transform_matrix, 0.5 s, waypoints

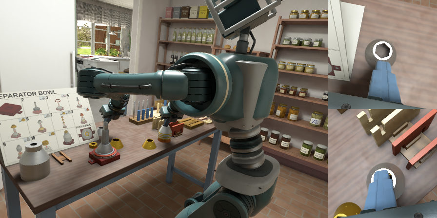R 379 -85 92, 51 -28 -81, -48 -88 0, 0. L 595 132 77, 57 -3 -82, -6 -100 0, 0. Base. Camera -257 727 470, 61 -74 -28, -75 -65 10
right matrix: 0.715 -0.480 0.509 0.379 -0.389 -0.877 -0.282 -0.085 0.582 0.004 -0.813 0.092; gripper: 0.000
left matrix: 0.819 -0.056 0.570 0.595 -0.047 -0.998 -0.030 0.132 0.571 -0.002 -0.821 0.077; gripper: 0.000
base: 0.000 0.000 0.000

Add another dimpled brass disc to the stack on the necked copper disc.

right matrix: 0.772 -0.322 0.548 0.357 -0.260 -0.947 -0.190 -0.020 0.580 0.004 -0.815 0.100; gripper: 0.004
left matrix: 0.819 -0.056 0.571 0.599 -0.047 -0.998 -0.030 0.131 0.572 -0.002 -0.821 0.080; gripper: 0.004
